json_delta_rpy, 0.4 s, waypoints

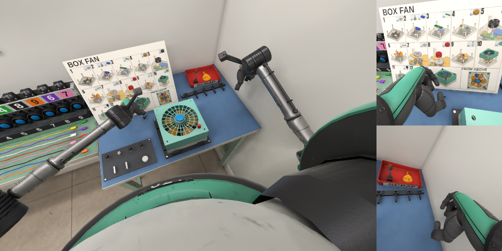R 491 -364 966, 1 0 -100, 81 -59 0, 20, tips 17 22 106, 17 72 108, 6 43 75, -10 40 66, -21 39 60. L 530 89 879, 26 -44 -86, -86 -51 1, 8, tips 17 -31 106, 18 -64 108, 6 -44 74, -10 -40 66, -21 -39 59. Base. Head -15 59. Camera 72 -18 1433, 49 -13 -86, -26 -97 0

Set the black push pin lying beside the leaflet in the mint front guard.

{"right": {"position": {"x": -0.1, "y": 0.0, "z": 0.0}, "thumb": {"thumb_x": -0.1, "thumb_y": 0.0, "thumb_z": -0.1}, "index": {"index_x": -0.5, "index_y": 0.5, "index_z": -0.5}, "middle": {"middle_x": 0.0, "middle_y": 0.0, "middle_z": -0.8}, "ring": {"ring_x": -0.1, "ring_y": 0.0, "ring_z": -0.6}, "little": {"little_x": -0.6, "little_y": 0.2, "little_z": -0.7}}, "left": {"position": {"x": 2.0, "y": 1.2, "z": -85.1}, "rotation": {"roll": 0.2, "pitch": 0.4, "yaw": 0.5}, "thumb": {"thumb_x": 0.0, "thumb_y": 0.1, "thumb_z": 0.0}, "index": {"index_x": -0.4, "index_y": -0.1, "index_z": -0.1}, "middle": {"middle_x": -0.5, "middle_y": 0.0, "middle_z": 0.0}, "ring": {"ring_x": -0.5, "ring_y": 0.1, "ring_z": -0.1}, "little": {"little_x": 0.6, "little_y": 0.0, "little_z": 0.0}}, "base": {"forward": -0.1, "left": 0.1, "turn_left": 0.0}}
